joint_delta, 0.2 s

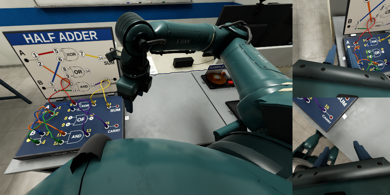R joints 91 34 -76 127 -83 97 -131, 325 -80 251, 5 6 -100, 70 -71 -1, 70. L joints 85 71 -77 70 109 -66 -39, 577 466 260, 52 -35 -78, -56 -83 -1, 30. Torso joints 414. Base. Head -22 50. Camera 101 -30 537, 60 -24 -77, -38 -93 0

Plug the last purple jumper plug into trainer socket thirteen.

R503508502499511511483500 L499497502486501496490500 B500500500
